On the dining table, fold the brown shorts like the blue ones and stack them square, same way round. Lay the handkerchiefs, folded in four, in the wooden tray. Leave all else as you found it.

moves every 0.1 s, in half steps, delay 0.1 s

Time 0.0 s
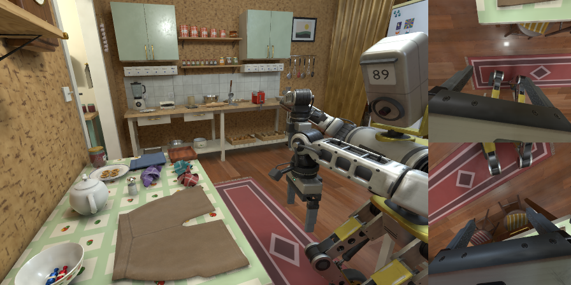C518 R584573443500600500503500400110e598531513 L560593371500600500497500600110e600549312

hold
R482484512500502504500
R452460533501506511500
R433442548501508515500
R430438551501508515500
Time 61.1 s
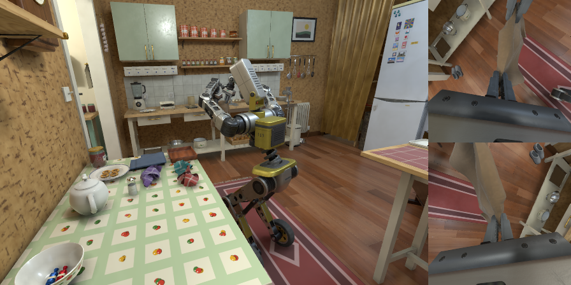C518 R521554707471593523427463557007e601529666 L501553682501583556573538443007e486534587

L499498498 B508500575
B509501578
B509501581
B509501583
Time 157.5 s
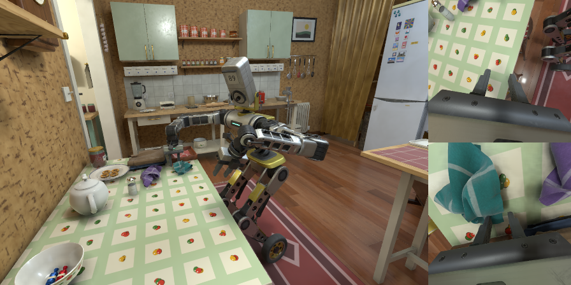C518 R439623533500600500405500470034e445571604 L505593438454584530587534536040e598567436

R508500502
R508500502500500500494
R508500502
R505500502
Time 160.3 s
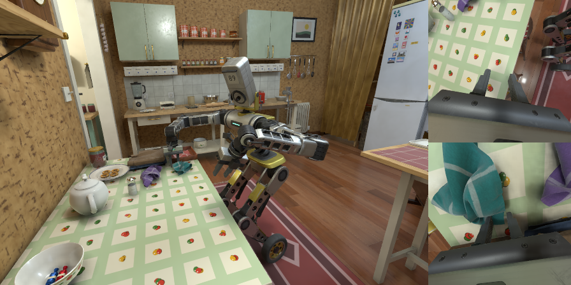C518 R438625533503600501405503470031e445572604 L505593438454584530587534536040e598567436

R505502502503500496494
R508502502
R509502504500500500494
R507502505
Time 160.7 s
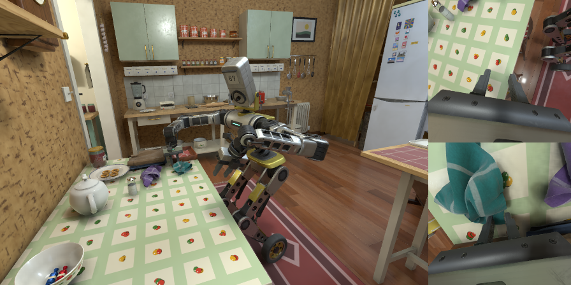C518 R440625533507600502405507470018e445572604 L505593438454584530587534536040e598567436

R506500503500500500494
R506500503
R506500503
hold
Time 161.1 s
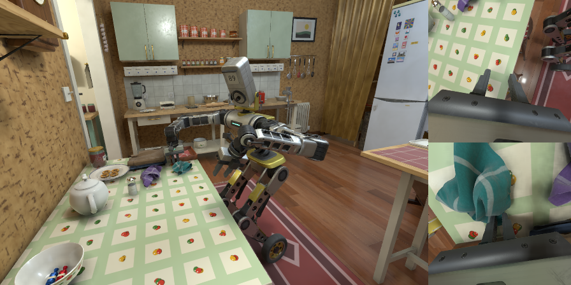C518 R441625534506600502405507470013e445572605 L505593438454584530587534536040e598567436

hold
R502500499500500500496
hold
R500502500500500500497
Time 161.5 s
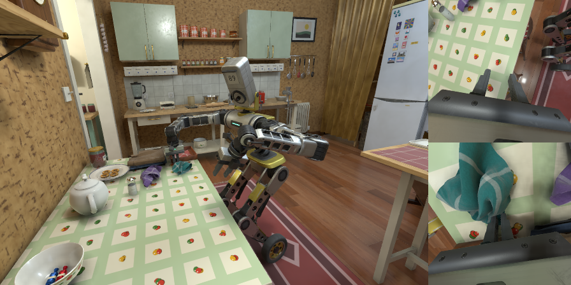C518 R442625534506600502405507470008e445572605 L505593438454584530587534536040e598567436

hold
hold
hold
R501506502
R501506502500500500490
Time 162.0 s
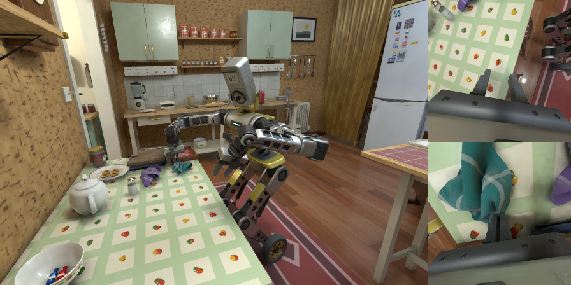C518 R442624534507600502405507470004e445572605 L505593438454584530587534536040e598567436

hold
hold
hold
R499484498 L494498506504502500500
R502460495 L486496512512504501500
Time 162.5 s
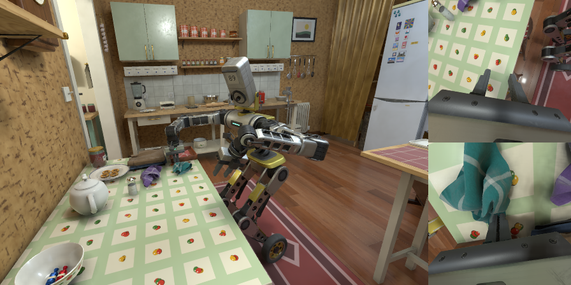C518 R442624534507600502405507470003e445572605 L505593438454584530587534536040e598567436

R501446490 L482494512514506501500e482498492
R504442491501500502500 L482494512515506503500
R506434486501502506500 L483494514515506503500
R510428481504502512500 L484496513514504501500
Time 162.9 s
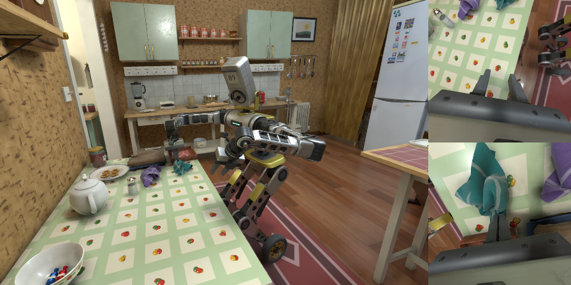C518 R442614533506600502405506470002e445567603 L501592440455580540588532536040e594567435

R514424479504500516500e504446470 L483494511514504501500
R514424479504500516500e510426472 L484494513514506501500
R512424480504500516500e515416474 L484494513513506502500
R512424480504500516500e522414472 L483492511514506504500
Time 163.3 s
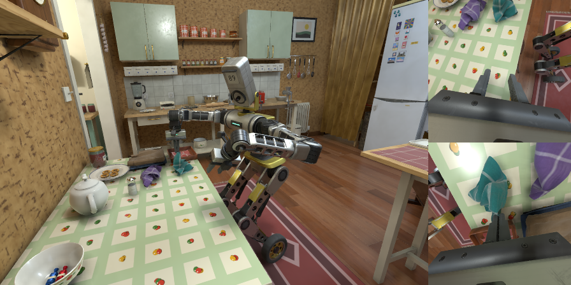C518 R445599528496600505404497471002e446556597 L498591443456575550589528536040e590569433

R514424479504500516500e526420472 L482494512515506503500
R513426477503500514500e531424474 L483494511514504501500
R513430477503500514500e537426471 L484494513514504501500
R514432475504502512500e542430468 L484492513514506501500
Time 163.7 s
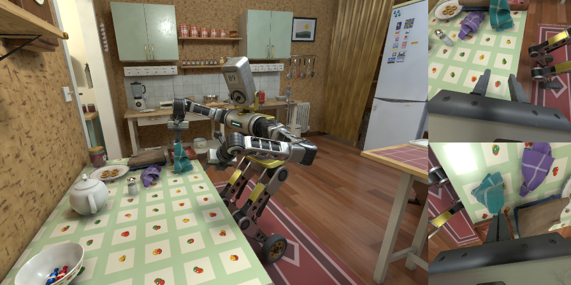C518 R447582524484598508405487471002e451538591 L494589446457568559590526535040e585570433

R515434474504502512500e545438465 L483494511514506504500
R515436474504502512500e547442465 L483494511514504504500e483500498
R515436474506502511500e551448464 L484494513514504501500
R514434472505502509500e557448462 L484492513514506501500
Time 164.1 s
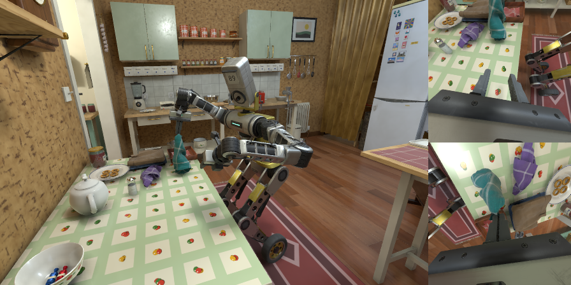C518 R450568518476596511406480471002e461525584 L491588449458561567591524534040e581571432

R514436472503502510500e562450464 L484494513514506501500
R515434474504502512500e562458464 L483492511515506503500
R515434474504500512500e564468459 L483492511514506501500
R515436474503500510500e560476459 L483494511513504502503
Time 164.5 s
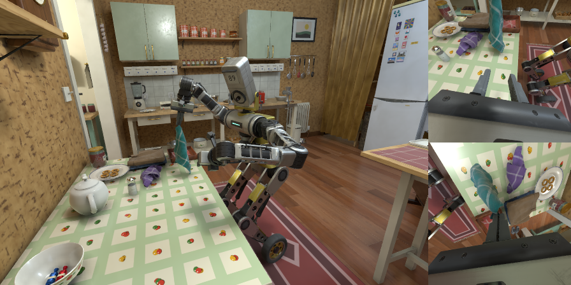C518 R453554513469594515407474472002e473514575 L488586451461553575592522533040e576572432

R512444480503502510500 L483492511513504502500
R509454484502502508500 L485492510515506503500
R506458486503502505500 L483494511515506503500
R506458486503502505500 L483494511514504501500
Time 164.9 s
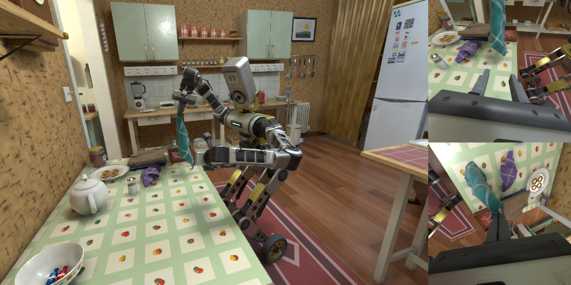C518 R456542508463591517409469472002e483511567 L484585454463544582593520531043e571574432

R509458486503502505500e544504463 L484492513514504501500
R509462488503500505500e553502463 L486492512513506502500
R507474492e540500476 L492496507508504502500
R501490497499500503500e516500491
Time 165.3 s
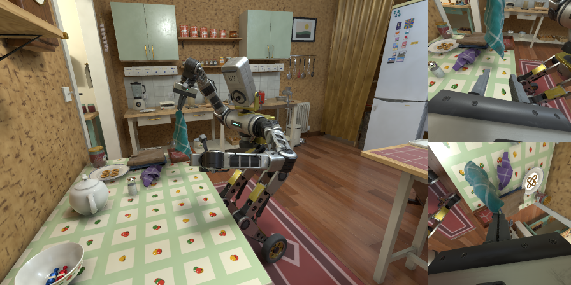C518 R458533505461590520410467472002e492512559 L481583456466535587594518530043e567576433

Re502500499
hold
L500500500
hold
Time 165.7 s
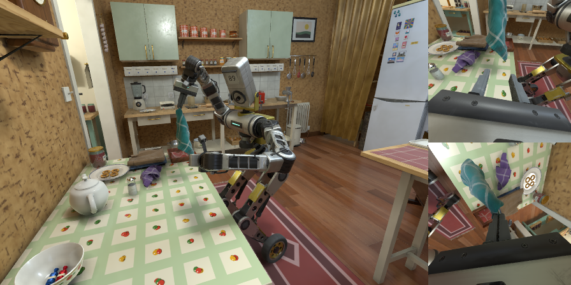C518 R458532505460589520410466472002e494512558 L481583457466533588594518529043e566577433

hold
hold
hold
hold
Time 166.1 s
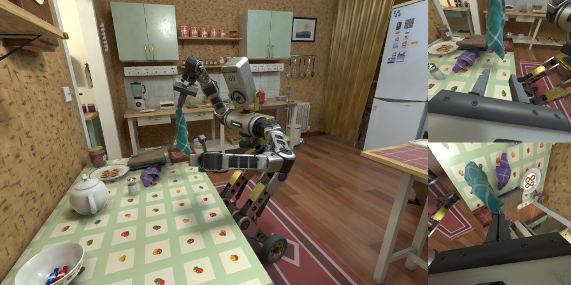C518 R458532505460589520410466472002e494512558 L481583457466533588594518529043e566577433

hold
hold
hold
hold
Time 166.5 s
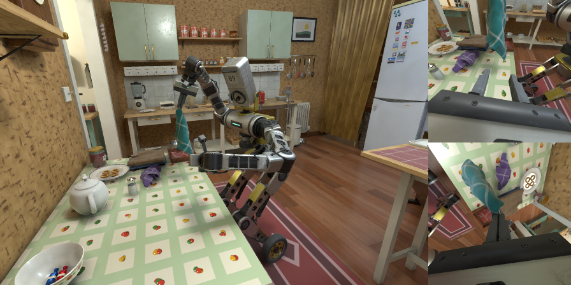C518 R458532505460589520410466472002e494512558 L481583457466533588594518529043e566577433

hold
hold
hold
hold
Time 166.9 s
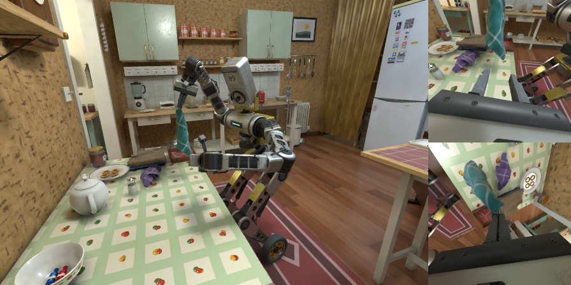C518 R458532505460589520410466472002e494512558 L481583457466533588594518529043e566577433

hold
hold
hold
hold
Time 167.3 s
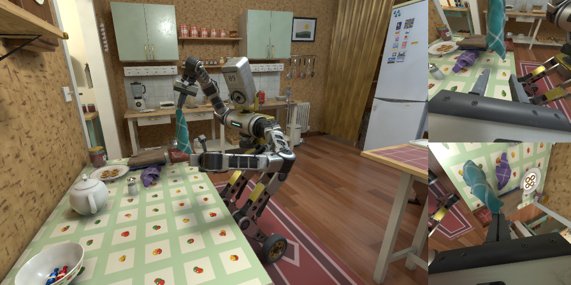C518 R458532505460589520410466472002e494512558 L481583457466533588594518529043e566577433

hold
hold
hold
hold
